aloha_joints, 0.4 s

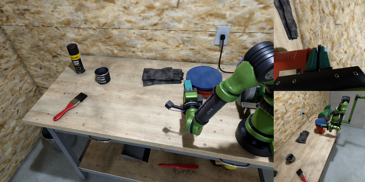R joints -41 32 -20 132 139 -104 100, 314 -101 186, 17 -99 3, 5 3 100, 9. Camera 336 543 737, 23 -70 -68, -97 -24 -8
[-0.708, 0.566, -0.346, 2.307, 2.418, -1.809, 1.751, 0.10]

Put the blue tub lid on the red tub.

[-0.707, 0.607, -0.341, 2.309, 2.416, -1.786, 1.777, 0.00]
